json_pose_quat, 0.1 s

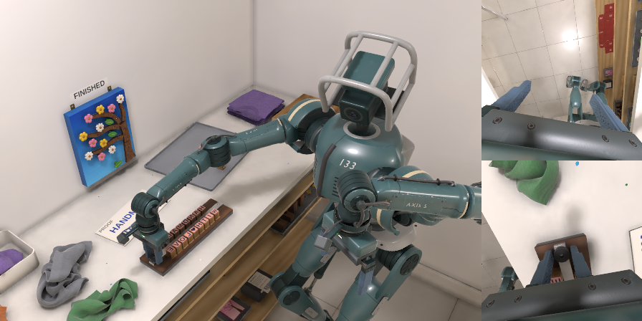R 631 -178 842, 0 0 -100, 41 -91 0, 33. L 369 348 1164, 0 0 -100, 0 -100 0, 110. Base. Camera 866 832 1927, -38 -71 -59, -88 48 -1
{"right": {"position": [0.631, -0.178, 0.842], "rotation": [0.001, 0.978, 0.207, 0.000], "gripper": 0.033}, "left": {"position": [0.369, 0.348, 1.164], "rotation": [0.000, 1.000, 0.000, 0.000], "gripper": 0.110}, "base": [0.000, 0.000, 0.000]}

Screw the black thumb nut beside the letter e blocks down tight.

{"right": {"position": [0.631, -0.178, 0.843], "rotation": [0.001, 0.889, 0.457, 0.000]}}
